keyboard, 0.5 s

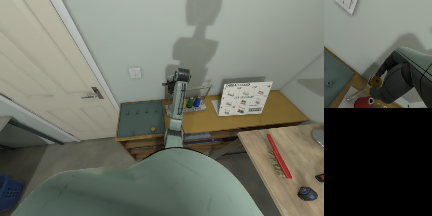R 63 585 599, -1 100 3, -20 -3 98, 16, tips 19 32 148, 21 81 150, 8 53 84, -13 50 74. Base. Head 24 54. Camera 865, 0 81 59, 100 0 0

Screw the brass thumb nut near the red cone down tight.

> x10 thumb -21 10 0 index 20 -9 0
